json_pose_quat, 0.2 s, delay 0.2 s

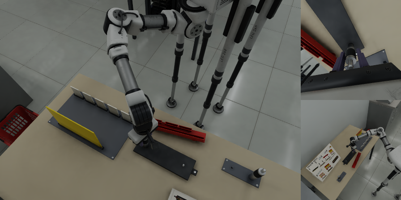R 719 232 82, 0 0 -100, 100 7 0, 35. Base. Camera 882 501 869, -33 -43 -84, -76 64 -3
{"arm": {"position": [0.719, 0.232, 0.082], "rotation": [0.000, -0.684, -0.730, 0.003], "gripper": 0.035}, "base": [0.000, 0.000, 0.000]}

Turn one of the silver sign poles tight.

{"arm": {"rotation": [0.004, -0.599, -0.801, 0.006]}}
